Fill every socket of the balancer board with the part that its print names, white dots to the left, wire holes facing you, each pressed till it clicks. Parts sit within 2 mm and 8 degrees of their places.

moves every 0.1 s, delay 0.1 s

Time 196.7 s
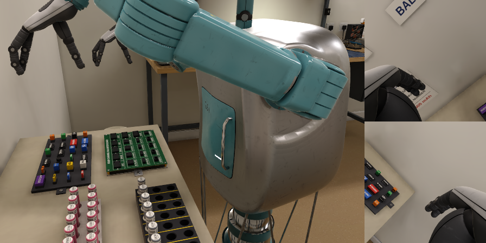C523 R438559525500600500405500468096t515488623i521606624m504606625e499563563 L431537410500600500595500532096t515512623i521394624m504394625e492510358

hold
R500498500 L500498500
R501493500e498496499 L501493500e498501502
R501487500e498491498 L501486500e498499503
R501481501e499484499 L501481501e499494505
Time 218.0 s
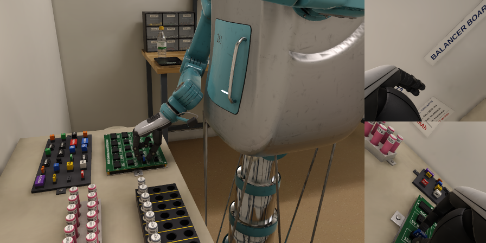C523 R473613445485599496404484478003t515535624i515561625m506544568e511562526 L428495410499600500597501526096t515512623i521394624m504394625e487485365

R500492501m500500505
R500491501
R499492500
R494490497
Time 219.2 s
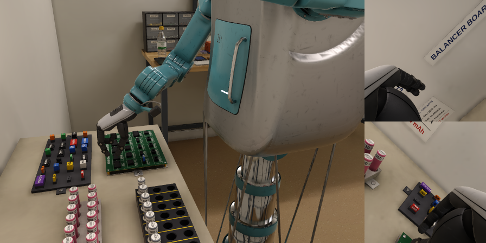C523 R450604434494600499403494476004t515533624i516560625m506543574e494560513 L428495410499600500597501526096t515512623i521394624m504394625e487485365

R465508484501499496500
R474511488
R483513492500500499500
R492514497
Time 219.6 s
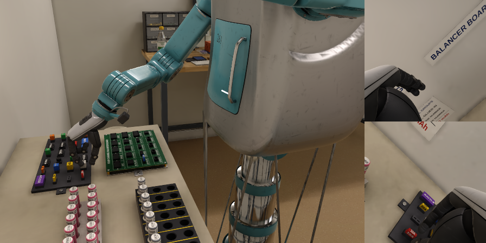C523 R435608427500600500403500475003t515533624i516560625m506543574e486558502 L428495410499600500597501526096t515512623i521394624m504394625e487485365

R497512499
R500510500
R501507500
R501505500
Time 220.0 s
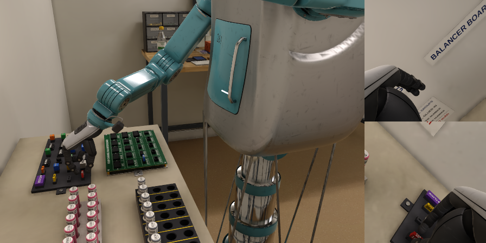C523 R432613426500600500403500475003t515533624i516560625m506543574e487558499 L428495410499600500597501526096t515512623i521394624m504394625e487485365

R500502500
hold
hold
Rt500505500i501496500
hold
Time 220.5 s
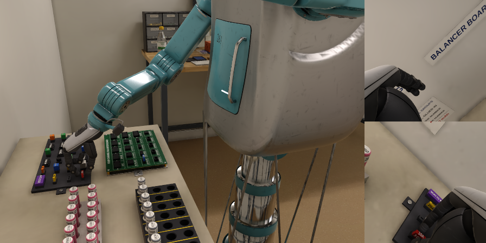C523 R433614426500600500403500475003t515533624i516560625m506543574e487559499 L428495410499600500597501526096t515512623i521394624m504394625e487485365

Rt500505500i500496500
Rt500505500i500496500
Rt500505500i500496500
Rt500502499i500498499
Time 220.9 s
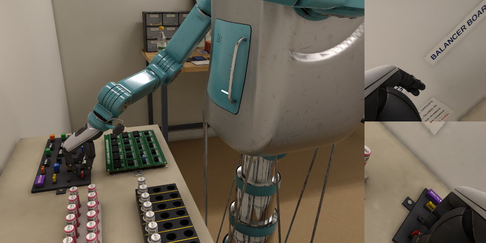C523 R433614426500600500403500475000t515538625i516556626m506543574e487559499 L428495410499600500597501526096t515512623i521394624m504394625e487485365

Rt500505498i501495498m500500499
Rt501509496i502491496m500500497
hold
R500499500m500500497
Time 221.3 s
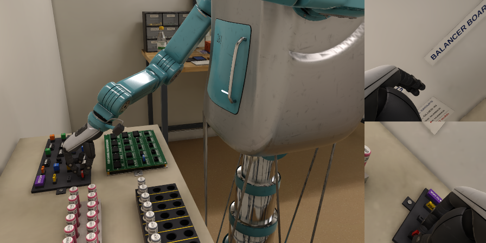C523 R433614427500600500403500475000t515539624i517555625m506543572e487559499 L428495410499600500597501526096t515512623i521394624m504394625e487485365

R500497500m500500497
R500493500m500500497
R500488500m500500497
R501484501
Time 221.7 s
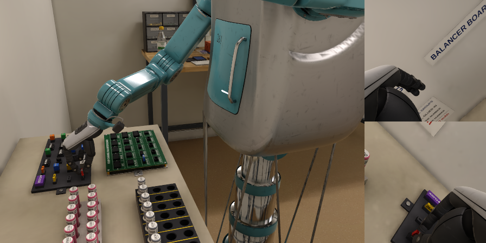C523 R433612426500600500403500475000t515540624i517555625m506544569e487558499 L428495410499600500597501526096t515512623i521394624m504394625e487485365

R505483505m500500497
R511484510
R522487518500501501500e507500523
R530490525500502501500m500501497e513501531
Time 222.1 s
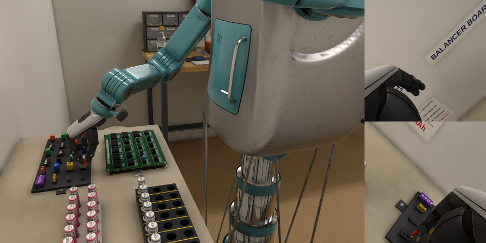C523 R438604431499600500403499476000t515540624i517555625m507544565e488558506 L428495410499600500597500526096t515512623i521394624m504394625e487485365

R536494529499502501500e518501534
R538496531499502501500
R538499532500502501500
R537501531500502501500
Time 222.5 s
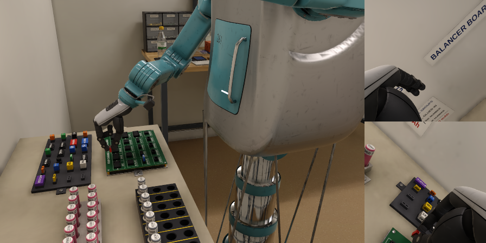C523 R454602444497600499402497479000t515540624i517555625m507545563e497558522 L428495410499600500597501526096t515512623i521394624m504394625e487485365

R536505529500502501500
R533508527500502501500e522492528
R525511521500502501500e517493521
R516513513
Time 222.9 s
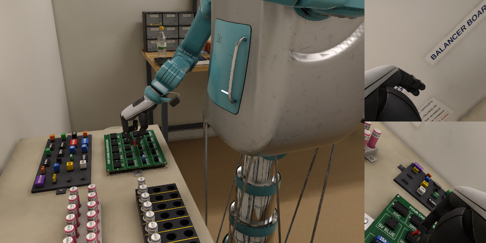C523 R466604455495600498402495481000t515540624i517555625m507545563e505556531 L428495410499600500597501526096t515512623i521394624m504394625e487485365

R508511506
R503509502
R500507500
R500506499
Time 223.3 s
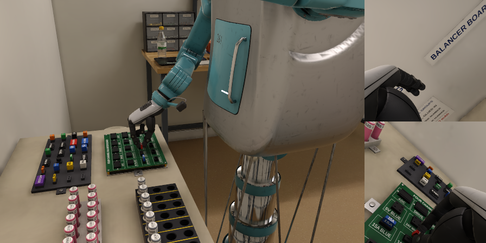C523 R469609457495600499402495482000t515540624i517555625m507545563e509555535 L428495410499600500597501526096t515512623i521394624m504394625e487485365

hold
R500501500
hold
hold
R500501500500501501500
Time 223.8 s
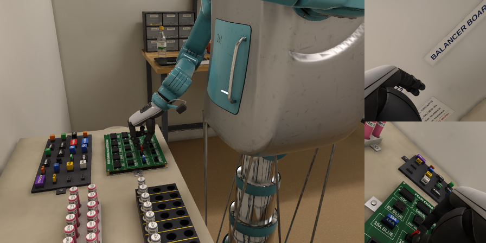C523 R469610457495600499402495482000t515540624i517555625m507545563e509555534 L428495410499600500597501526096t515512623i521394624m504394625e487485365

R500502500
R500503500501500501500
R500503500
R500503500
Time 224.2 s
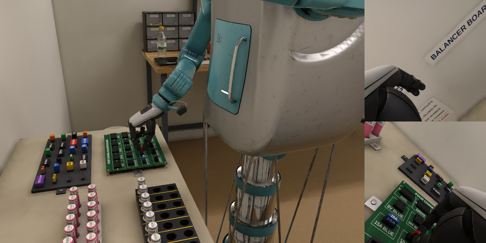C523 R469611457494600499402494483000t515540624i517555625m507545563e509556534 L428495410499600500597501526096t515512623i521394624m504394625e487485365

R501503500t502508498
hold
hold
hold
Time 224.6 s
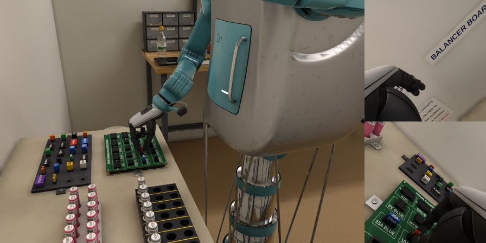C523 R469611457494600499402494483000t516540624i517555625m507545563e510556534 L428495410499600500597501526096t515512623i521394624m504394625e487485365

R501503501499498501500t503516494i502485494m500500501
R501504501499495503500t504525488i504476488
R502505501499496503500t504529486i505472486
R502507501499498503500i506472485
